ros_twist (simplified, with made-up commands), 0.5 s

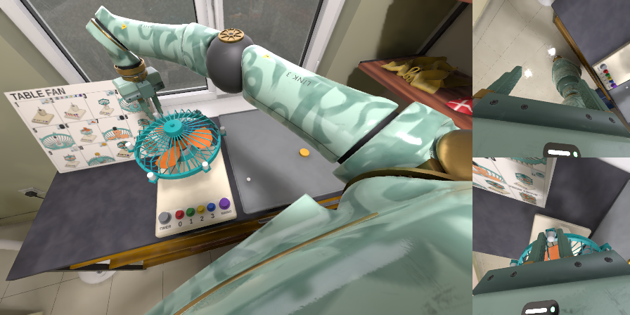R 631 -49 220, 0 0 -100, 17 -98 0, 23. L 305 417 386, 0 -1 -100, 28 -96 0, 110. Base. Head -34 55. Camera 137 -40 556, 48 -32 -82, -55 -83 0

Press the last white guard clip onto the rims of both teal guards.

right_twist: {linear: {x: -0.024, y: -0.034, z: 0.064}, angular: {x: 0.00, y: 0.00, z: -0.07}}
right_gripper: {position: 0.023}
left_twist: {linear: {x: 0.000, y: 0.000, z: 0.000}, angular: {x: 0.00, y: 0.00, z: 0.00}}
left_gripper: {position: 0.110}
cmd_vel: {linear: {x: 0.000, y: 0.000}, angular: {z: 0.000}}
head: {pan: 0.00, tilt: 0.00}
